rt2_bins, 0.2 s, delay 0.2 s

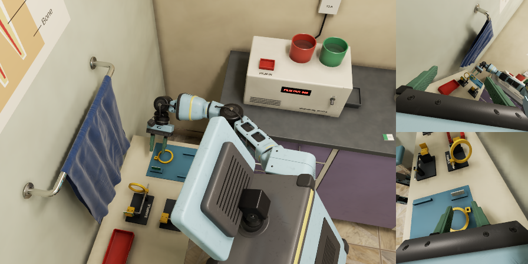R 620 -309 68, -9 69 -72, 99 13 0, 43. L 422 435 338, 65 -76 -7, -71 -64 29, 110. Base. Camera 114 406 1426, 23 -52 -82, -93 -37 -2

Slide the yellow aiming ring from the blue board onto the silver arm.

0 129 127 126 129 128 127 155 128 128 128 128 128 128 0 128 128 128
